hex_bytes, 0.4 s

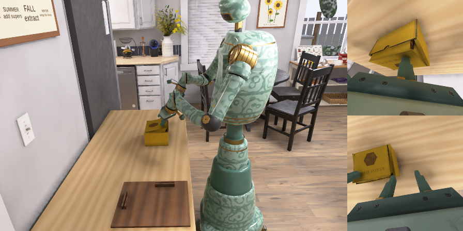R -37 561 1484, -51 86 0, -1 0 100, 50. L -84 610 1300, -39 86 33, -65 0 -76, 0. Base. Camera 1597, -1 39 92, 100 3 0

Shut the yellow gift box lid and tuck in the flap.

81E89B7DB8008008008BA8927E68BE800800800FFF800800800
